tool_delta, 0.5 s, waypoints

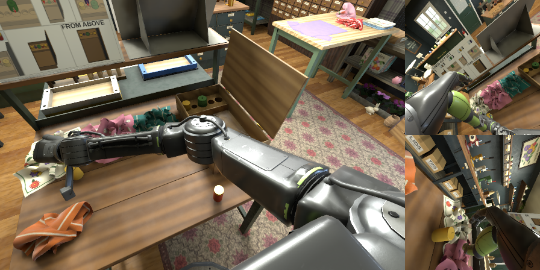R -435 488 344, -27 80 53, -96 -26 -11, 50, tips 15 14 124, 24 80 125, 6 79 125, -10 40 66, -21 39 59. L -267 50 379, 0 100 0, 42 0 -91, 96, tips 15 12 123, 21 -106 124, 4 -106 125, -13 -107 122, -28 -104 102. Base. Head -25 48. Camera 607, 1 74 67, 100 -1 0

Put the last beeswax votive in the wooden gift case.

R548487562500501500499t500500500i500500500r500500500l500500500 L500500500500500500500 B500500500 E501500
